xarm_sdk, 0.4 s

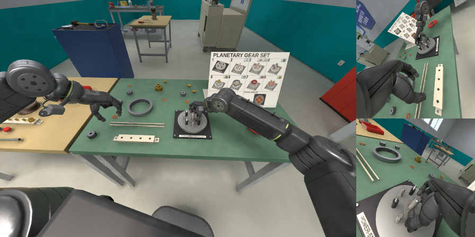R 546 64 60, -14 24 -96, 81 58 2, 26, tips 14 13 90, 13 66 92, 5 37 63, -8 34 54, -18 33 48. L 352 339 181, 0 0 -100, -82 57 0, 40, tips 12 -13 105, 20 -66 106, 5 -66 105, -8 -34 55, -18 -32 50. Base. Head 16 47. Camera 129 23 493, 65 18 -74, 27 -96 0
right.set_servo_cartesian([545.7, 64.4, 59.9, 178.6, -15.9, 125.8])
right.set_gripper_position(274)
right.move_thumb(13.7, 12.7, 90.3)
right.move_index(13.1, 65.9, 92.0)
right.move_middle(5.3, 36.7, 63.3)
right.move_ring(-8.5, 33.9, 54.0)
right.move_little(-18.1, 33.5, 48.3)
left.set_servo_cartesian([352.0, 339.5, 181.3, -180.0, 0.0, -125.0])
left.set_gripper_position(423)
left.move_thumb(12.2, -13.0, 104.7)
left.move_index(19.9, -65.8, 105.8)
left.move_middle(5.1, -65.6, 104.9)
left.move_ring(-8.0, -33.7, 55.2)
left.move_little(-17.7, -32.4, 49.8)
base.move(0.0, 0.0, 0.0)
head.move(15.7, 47.4)

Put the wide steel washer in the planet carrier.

right.set_servo_cartesian([543.6, 61.9, 117.1, 178.6, -15.9, 125.8])
right.set_gripper_position(276)
right.move_thumb(13.5, 12.7, 90.2)
right.move_index(12.8, 66.0, 92.0)
right.move_middle(5.3, 36.7, 61.4)
right.move_ring(-8.5, 33.9, 54.6)
right.move_little(-18.1, 33.5, 49.4)
left.set_servo_cartesian([352.0, 339.4, 181.4, -179.9, 0.0, -125.0])
left.set_gripper_position(426)
left.move_thumb(12.3, -12.8, 104.7)
left.move_middle(5.1, -65.7, 104.9)
left.move_little(-17.5, -32.4, 49.9)
